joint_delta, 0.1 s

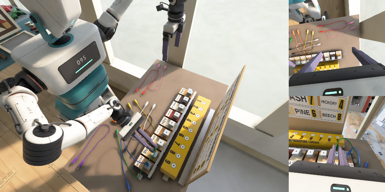R joints 101 15 -128 117 27 -83 -52, 549 -84 104, 86 -8 -51, -9 -100 0, 12. L joints -23 127 36 102 124 -90 31, 406 345 293, 0 0 -100, 0 100 0, 128. Torso joints 341. Base. Camera 655 -271 788, -35 49 -80, 84 53 -4

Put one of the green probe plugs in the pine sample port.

R494501496497494502503489 L500500500500500500500500
